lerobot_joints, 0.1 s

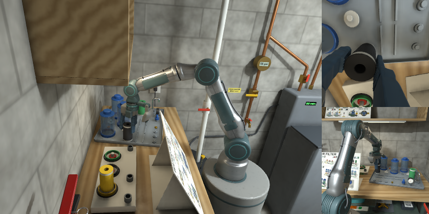R joints -11 24 92 0 63 -79, 579 107 78, 0 0 -100, -100 -1 0, 54. Torso joints 61. Base. Camera 51 1014 720, 34 -84 -42, -91 -40 7
{"j1.pos": -11.1, "j2.pos": 24.4, "j3.pos": 92.1, "j4.pos": -0.2, "j5.pos": 63.4, "j6.pos": -79.2, "grip.pos": 60, "t1.pos": 60.8, "forward.pos": 0.0, "left.pos": 0.0, "turn_left.pos": 0.0}

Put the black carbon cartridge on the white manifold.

{"j1.pos": -11.0, "j2.pos": 23.7, "j3.pos": 91.1, "j4.pos": -0.1, "j5.pos": 65.0, "j6.pos": -79.2, "grip.pos": 51, "t1.pos": 60.9, "forward.pos": 0.2, "left.pos": 0.1, "turn_left.pos": 0.0}
